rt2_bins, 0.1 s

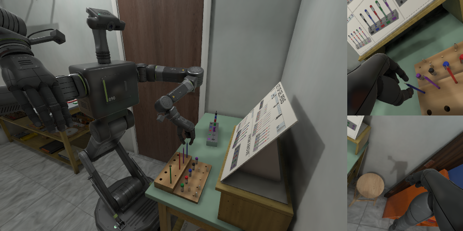R 370 -363 436, 0 0 -100, 100 0 0, 96, tips 15 -12 123, 21 106 124, 4 106 125, -13 107 122, -28 104 102. L 434 105 129, 8 3 -100, -93 -36 -8, 7, tips 15 -31 124, 15 -63 125, 7 -44 74, -10 -41 66, -21 -39 59. Base. Camera 797 -464 589, -56 72 -42, 79 61 -2

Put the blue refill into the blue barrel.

0 128 128 128 128 128 128 0 128 128 128 128 128 128 128 128 128 128 128 128 128 128 128 128 128 128 128 128 128 237 128 128 128 128 128 128 128 128 128 128 128 128 128 128 128 128 128 128
